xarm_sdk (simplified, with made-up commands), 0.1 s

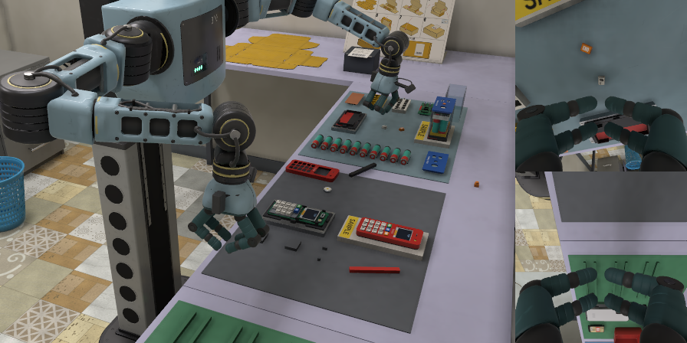R 372 -417 928, 0 -12 -99, 100 0 0, 7, tips 19 -12 110, 19 12 109, -19 12 109, -19 -12 109. L 445 495 844, -12 3 -99, -31 -95 1, 8, tips 19 12 109, 19 -12 109, -19 -12 109, -19 12 109. Base. Camera 713 -1099 1492, -34 81 -48, 92 39 0
right.set_servo_cartesian([372.3, -417.1, 927.6, -179.8, 7.2, 90.1])
right.set_gripper_position(57)
right.move_thumb(18.6, -12.0, 109.5)
right.move_index(18.6, 11.7, 109.1)
right.move_middle(-18.6, 11.6, 108.6)
right.move_ring(-18.6, -12.1, 109.2)
left.set_servo_cartesian([444.8, 494.8, 843.7, 179.7, 6.9, -18.3])
left.set_gripper_position(61)
left.move_thumb(18.6, 11.8, 108.7)
left.move_index(18.6, -12.4, 109.1)
left.move_middle(-18.6, -11.8, 108.8)
left.move_ring(-18.6, 11.6, 108.9)
base.move(0.0, 0.0, 0.0)

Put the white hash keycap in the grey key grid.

right.set_servo_cartesian([371.8, -417.4, 927.6, -179.8, 7.2, 90.1])
right.set_gripper_position(60)
right.move_thumb(18.6, -12.8, 109.3)
right.move_index(18.6, 11.8, 109.1)
right.move_middle(-18.6, 11.1, 108.4)
right.move_ring(-18.6, -11.6, 109.0)
left.set_servo_cartesian([444.2, 496.0, 836.9, 180.0, 6.7, -18.7])
left.move_thumb(18.6, 11.7, 108.6)
left.move_index(18.6, -12.4, 109.0)
left.move_middle(-18.6, -11.5, 108.7)
left.move_ring(-18.6, 11.7, 108.8)
